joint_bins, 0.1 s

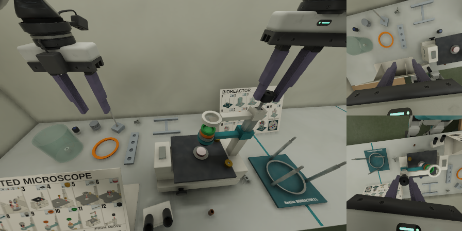R joints 135 44 -107 93 123 -104 -124, 426 -236 1198, 0 0 -100, 14 99 0, 32. L joints 120 51 -93 103 113 -106 59, 414 246 1149, 0 1 -100, 7 -100 -1, 55. Torso joints 389. Base. Head 2 42. Camera 154 3 1364, 74 3 -67, 4 -100 0

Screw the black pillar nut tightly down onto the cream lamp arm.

127 128 128 129 127 129 128 49 128 128 128 128 128 128 128 110 128 128 128 128 128 128
